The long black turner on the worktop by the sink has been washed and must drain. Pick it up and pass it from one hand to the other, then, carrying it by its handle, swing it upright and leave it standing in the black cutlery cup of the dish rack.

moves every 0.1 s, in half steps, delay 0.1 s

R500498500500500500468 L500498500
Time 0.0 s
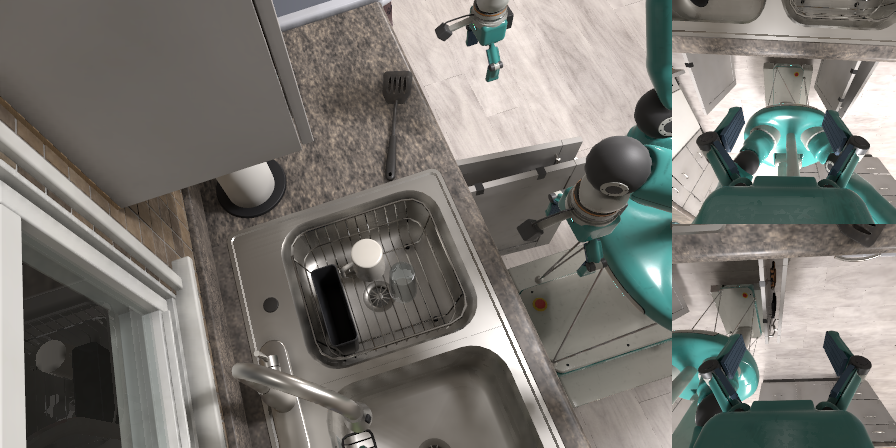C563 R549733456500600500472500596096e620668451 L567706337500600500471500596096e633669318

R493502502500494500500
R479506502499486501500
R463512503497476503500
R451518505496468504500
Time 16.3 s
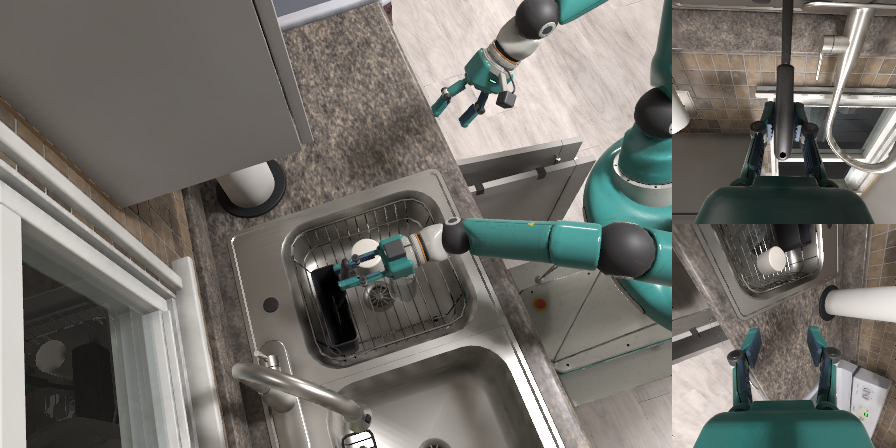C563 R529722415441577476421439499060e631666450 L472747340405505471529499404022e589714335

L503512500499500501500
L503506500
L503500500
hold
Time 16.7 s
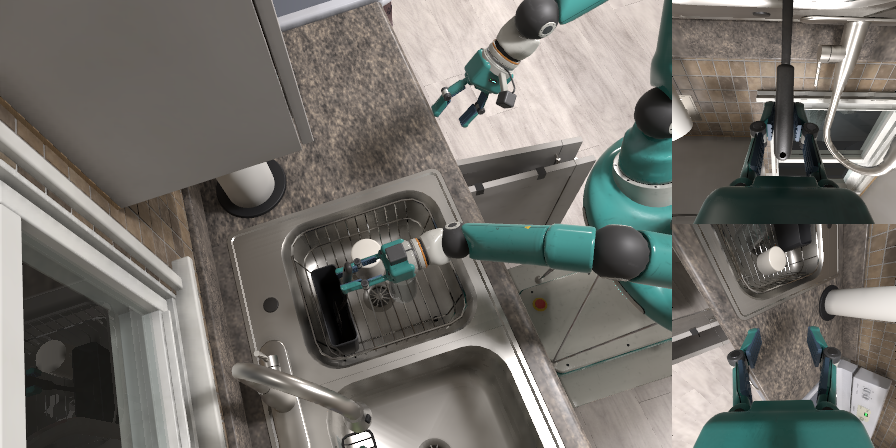C563 R529722415441577476421439499060e631666450 L472751340405505470530499404022e588717335

hold
L500496500500500503540
L500496500500500503540
L501498499500500500540
L503498500500500500540
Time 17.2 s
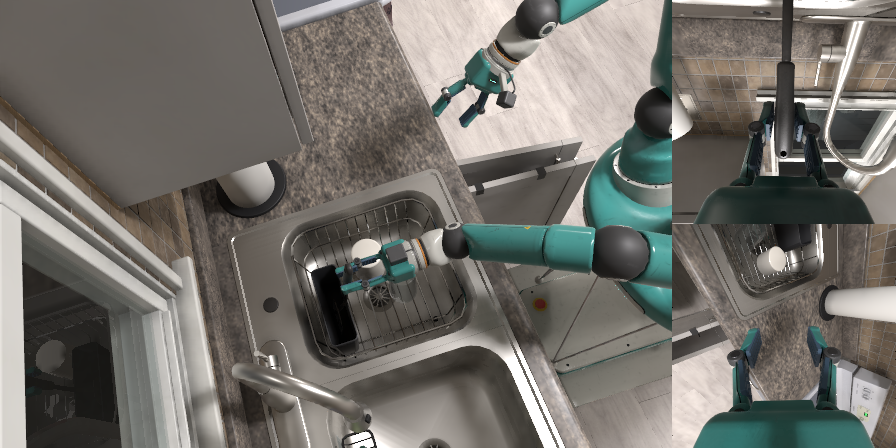C563 R529722415441577476421439499060e631666450 L472751340405503470530499405030e588717335

L501498501500500500537
L501498501
hold
hold
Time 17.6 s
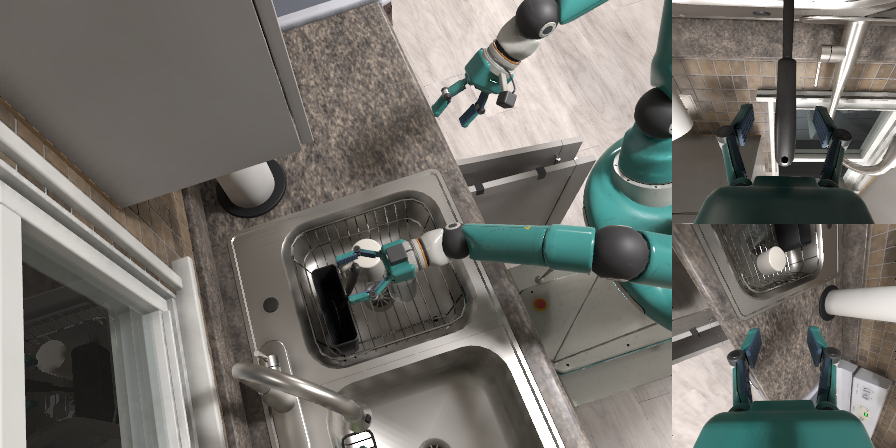C563 R529722415441577476421439499060e631666450 L472751341405504470530499404078e588717335

L509496503500500500512
L524494507
L545490513
L567482520
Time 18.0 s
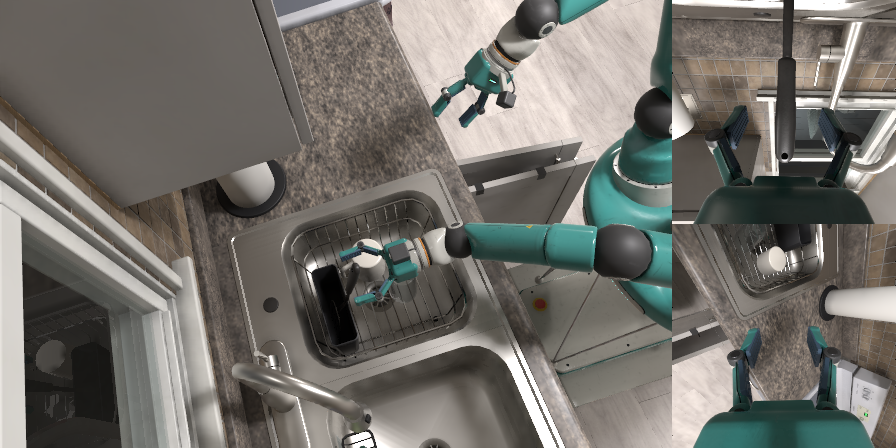C563 R529722415441577476421439499060e631666450 L474751341405504470530499404090e589715335

L575474523
L577466524
L567462520
L553464518
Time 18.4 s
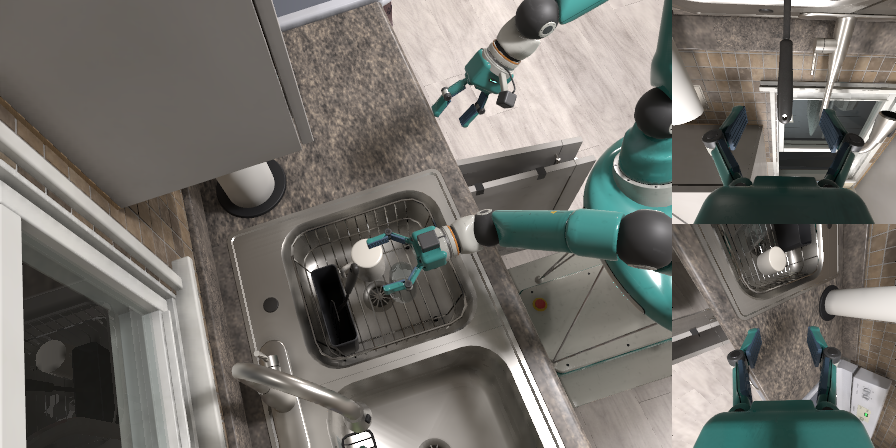C563 R529722415441577476421439499060e631666450 L489747346404504471529499404090e596701335

L534474511
L516488504
hold
hold
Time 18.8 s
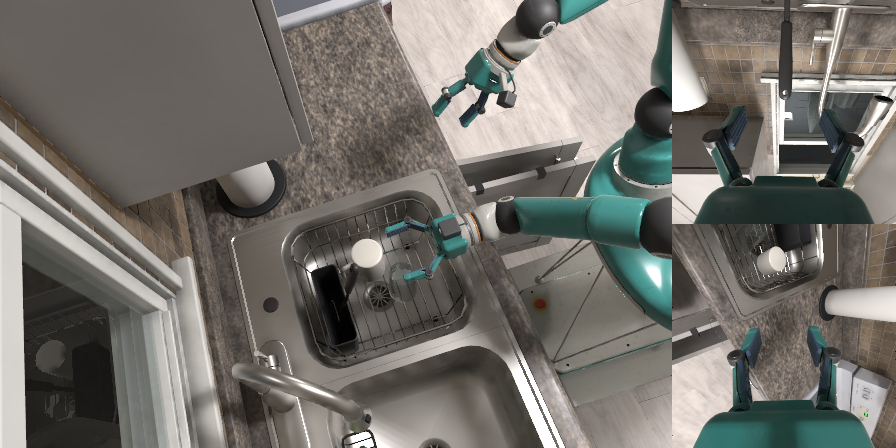C563 R529722415441577476421439499060e631666450 L497742348405504470530499404090e600694335

hold
hold
hold
hold
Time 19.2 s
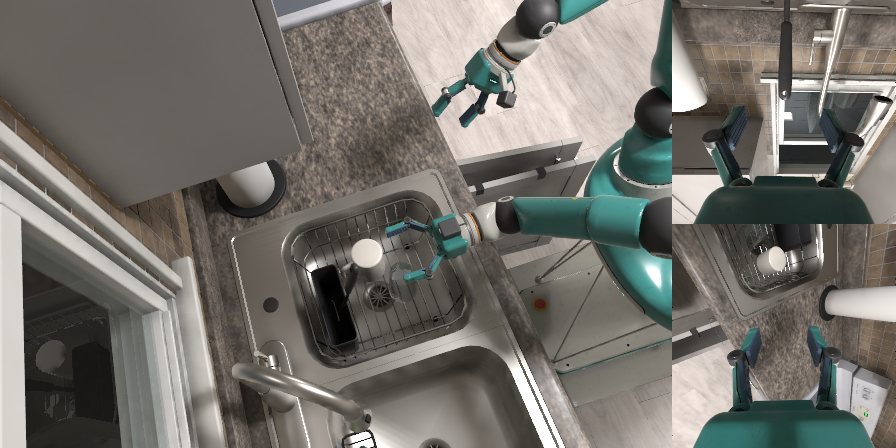C563 R529722415441577476421439499060e631666450 L497742348405504470530499405090e600694335

hold
hold
hold
hold
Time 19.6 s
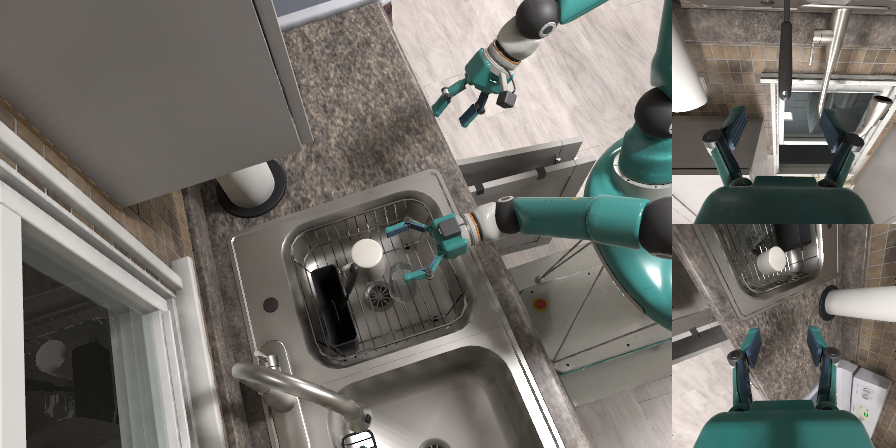C563 R529722415441577476421439499060e631666450 L497742348405504470530499405090e600694335

done
